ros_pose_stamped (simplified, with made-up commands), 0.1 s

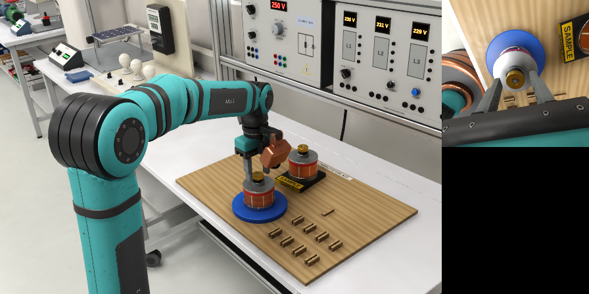R 541 341 126, 0 -1 -100, 99 16 -1, 50. Camera 30 -612 796, 35 81 -47, 90 -44 -9
pose: {position: {x: 0.5413, y: 0.3412, z: 0.1263}, orientation: {x: -0.647, y: -0.762, z: 0.004, w: 0.000}}
gripper: {position: 0.0502}

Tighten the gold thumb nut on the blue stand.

pose: {position: {x: 0.5404, y: 0.3408, z: 0.1669}, orientation: {x: -0.647, y: -0.762, z: 0.004, w: 0.000}}
